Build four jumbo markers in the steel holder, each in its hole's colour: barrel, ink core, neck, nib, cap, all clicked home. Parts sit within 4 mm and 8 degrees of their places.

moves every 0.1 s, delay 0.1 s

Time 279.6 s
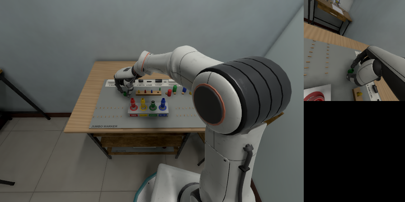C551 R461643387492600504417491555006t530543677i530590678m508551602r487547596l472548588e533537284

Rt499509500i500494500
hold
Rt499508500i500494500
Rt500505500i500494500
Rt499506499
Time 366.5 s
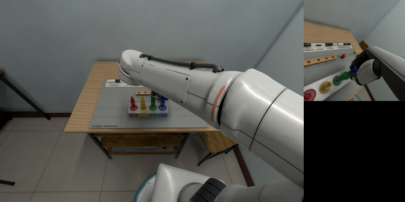C551 R512619353502600502579497561010t522552676i533582677m508585677r486561579l468559572e546528246

R500516498
R501513498
R502504498
R502499498
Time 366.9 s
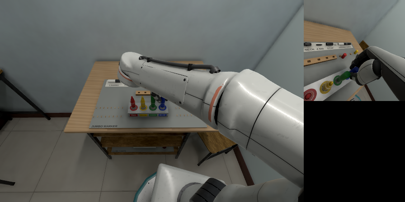C551 R512620353503600502579496561010t522552676i533582677m508585677r486561579l468559572e545528247

R502495499
R503492500
R502493501
R501496500
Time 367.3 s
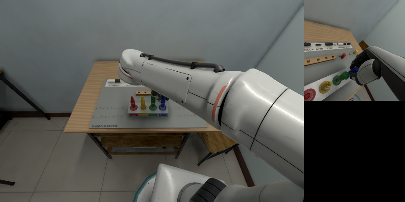C551 R510620352502600501578497562010t522552676i533582677m508586678r486561579l468559572e545531246

hold
hold
R501500500500499500500t502521493i498491497m500488495
Rt500507498i499497499m500496499
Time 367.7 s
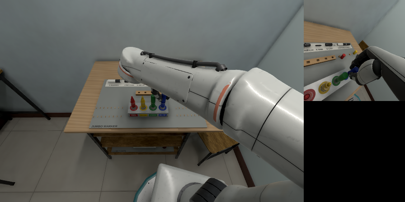C551 R510620353502600501578497562010t522552676i533582677m508586678r486561579l468559572e545531246

Rt500499500i500501500m500501500
R501499499500501500500t500499500i500501500
Rt500499500i500502500m500502500
Rt500498500i500502500m500502500
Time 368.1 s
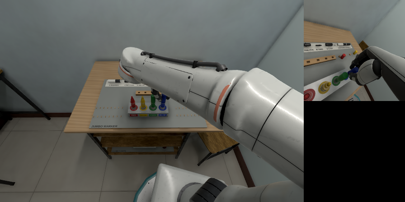C551 R510620353502600501578497562014t522550676i534584677m508587678r486561579l468559572e545531246

R501500500t500497500i500504500m500504500
Rt500497499m500503499
Rt500496500m500501500r500499502l500499502
R501495499i500501500m501499500
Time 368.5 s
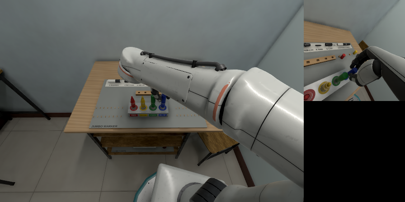C551 R510620353502600501578497562020t522547676i534587677m508591678r486561579l468559572e545531246

R501488499t499497501i500502500r500497509l501497507
R501480500i500502501r500498506l501499504
R501474500l502498508
R501475499t500499500r500500503l501499506
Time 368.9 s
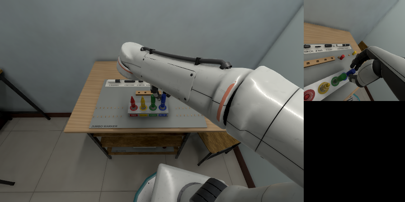C551 R510615353502600501578497562025t522544676i534589678m509590678r486558587l469557578e546531245

R501483499
R501492500r500500503
Rr500500503l501500502
Rr500500503
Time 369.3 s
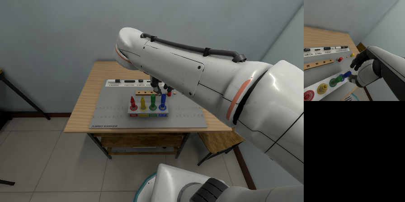C551 R510607353502600501578497562026t521543676i534590678m509590678r486558590l469556583e547531244

Rr500500503
hold
Rt508503501i501508501m500502501
Rt541521495i504541501m501525506r500496509l500499502
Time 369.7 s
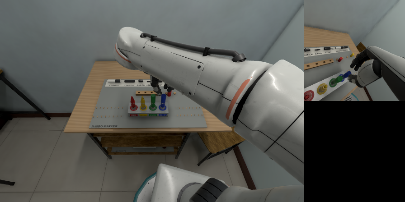C551 R510607353502600501578497562026t522543676i534590678m509590678r486558593l470556585e547531244

Rt566547477i505580486m501570503r497513550l499501525
Rt562570453i503593465m498606480r491574576l487534558
Rt525578439i500568462m497595464r489638542l473595549
Rt495560449m497554467r492633493l473614509
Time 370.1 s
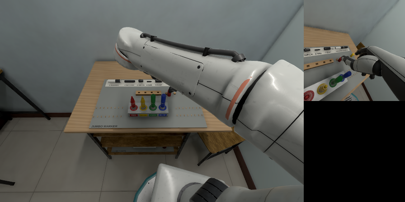C551 R510607353502600501578497562060t596599645i539681658m509681674r480596665l466570631e547531244

Rt487532473i499512489m498514488r499564479l481574485
Rt491510492i498497504m499497503r501514489l496522486
Rt497488510i490464529m499463524r501487509l498502498
Rt489467519i486417542m499392518r503433522l504469516
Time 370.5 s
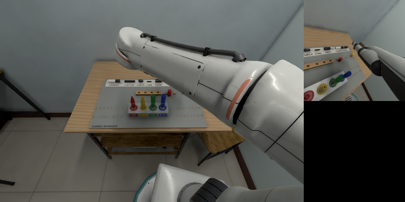C551 R510607353502600501578497562038t585644607i536698644m506708655r476694649l441664630e547531244

Rt474448517i489386529m502362467r508376491l519413507
Rt456438500i496411509m503399435r509381439l526396469
Rt459450489i501454497m503460443r506434426l520427440
Rt473469491i501488498l511477449
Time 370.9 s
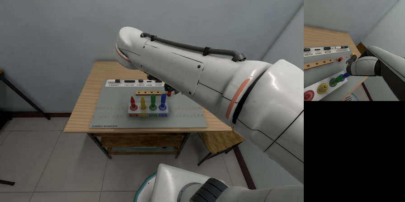C551 R510607353502600501578498562000t550584623i523581680m508565622r485560622l460563621e547531244

Rt491489495i500497499m500499496l504498478
Rt496496498i501491497m501499493r500500496
R501497499501500500500l500500498
R501494499502500499500i500498500
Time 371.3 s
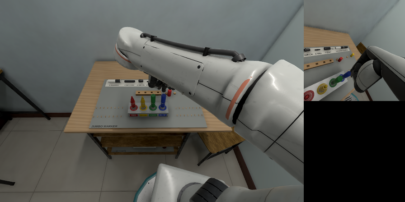C551 R510607353503600501578497562000t532563615i525568677m509562609r486557595l468555585e547531244

R500493497505500498500m500500498
R499494495508500496500i499502501
R498499493510500494500
R497506494511500493500
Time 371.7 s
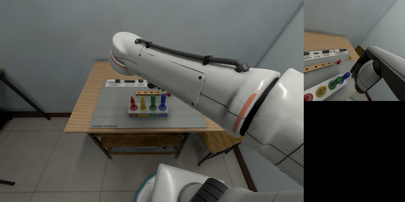C551 R510605352507599510578488561000t530563614i524569677m509562605r486557594l468555585e549531242

R497510495511500494500
R498509496510500495500
R500506497507500496500
R500504498504500498500
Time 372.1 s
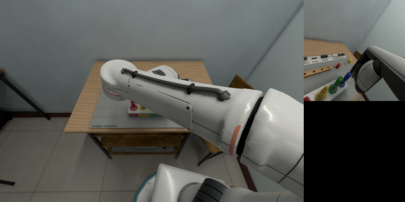C551 R509608351516595526576471558000t530563614i525566676m509562605r486557594l468555585e550531242

hold
hold
R501500500500500500500
hold
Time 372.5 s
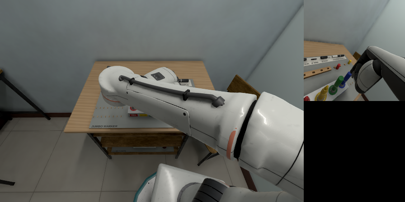C551 R509609350517594528576469557000t530563614i525566676m509562605r486557594l468555585e550531243

hold
R502500500
R505504502
R508508504500499499500
R507508503
